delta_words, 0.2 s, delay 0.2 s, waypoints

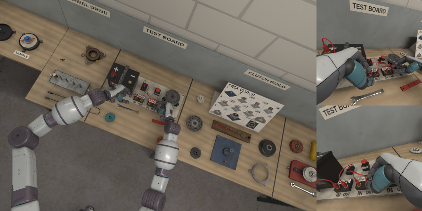R 221 1518 489, -60 69 40, 57 1 82, 0, tips 21 44 152, 26 73 154, 9 55 85. L 12 1435 504, 59 78 -20, -32 0 -95, 12, tips 22 -35 153, 23 -80 155, 9 -55 93. Base. Camera 1585, 14 94 30, 99 -15 0

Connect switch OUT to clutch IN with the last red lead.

R right 16 up 29 near 12 tipnear 1 open 13t500491501i498509501m499500512 L left 56 down 4 away 11 tipaway 2 ccw 2 tipleft 10 close 1t500500500i500500500m500500500 B500500500
